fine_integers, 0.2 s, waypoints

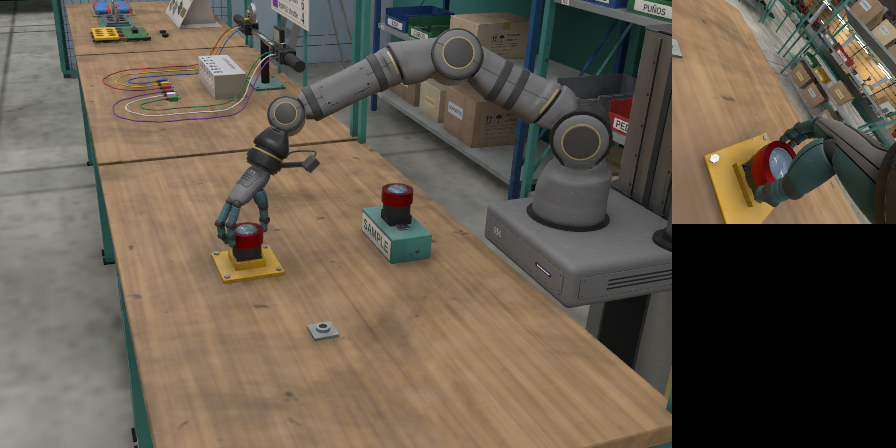R 644 -108 68, -1 -1 -100, 91 42 -2, 63, tips 13 2 105, 21 78 105, 5 78 105. Base. Camera 888 1089 653, -29 -86 -42, -95 32 2
64431,-10839,6837,-16875,-26477,269,6272,1278,245,10486,2050,7756,10514,492,7797,10545,0,0,0

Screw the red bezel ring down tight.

64333,-11239,6847,-12637,-28729,38,6328,1279,157,10487,2047,7774,10512,492,7713,10545,7,-17,-2
